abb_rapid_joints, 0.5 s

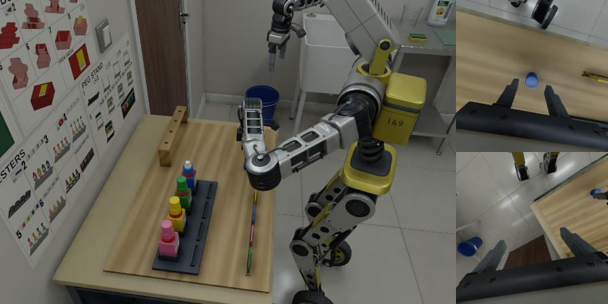R joints 132 32 -109 103 -55 88 -115, 389 -109 295, 0 0 -100, 0 100 0, 110. L joints 66 55 -75 123 76 -93 83, 360 205 65, 0 0 -100, -32 95 0, 53. Torso joints 439. Base. Camera 19 1125 899, 32 -70 -64, -90 -43 2
T_ROB_R: MoveAbsJ [131.9,31.6,-109.0,103.0,-54.9,87.6,-115.4], vmax, fine, tool0;
T_ROB_R: g_MoveTo 110.0;
T_ROB_L: MoveAbsJ [66.0,55.5,-74.7,122.7,76.1,-93.4,83.4], vmax, fine, tool0;
T_ROB_L: g_MoveTo 53.0;
Set_torso [439.4];
Set_base [0.0,0.0,0.0];

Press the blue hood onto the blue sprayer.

T_ROB_L: MoveAbsJ [65.6,55.2,-74.9,122.5,75.6,-92.9,83.4], vmax, fine, tool0;
